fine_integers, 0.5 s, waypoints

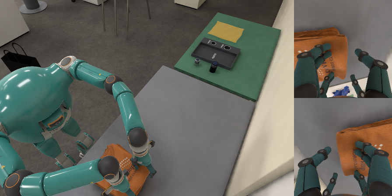R 677 -90 135, 20 1 -98, -97 16 -20, 60, tips 0 -39 146, 12 38 147, -12 37 146. L 692 24 133, 18 -11 -98, 97 -15 19, 60, tips 0 39 146, 12 -38 146, -12 -38 147. Base. Camera 852 -209 1000, -33 53 -78, 85 53 0
67717,-9016,13484,-19232,22655,-1834,5955,0,-3913,14555,1152,3770,14655,-1151,3734,14632,69188,2355,13329,22394,19106,989,5976,0,3924,14560,1152,-3765,14632,-1151,-3760,14665,0,0,0

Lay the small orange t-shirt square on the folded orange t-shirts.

67714,-9206,15518,-18941,22351,-2105,7473,0,-4763,14556,1152,4615,14657,-1152,4607,14634,69122,2430,15460,22127,18853,1341,7495,0,4769,14561,1152,-4621,14635,-1151,-4615,14667,2,0,0
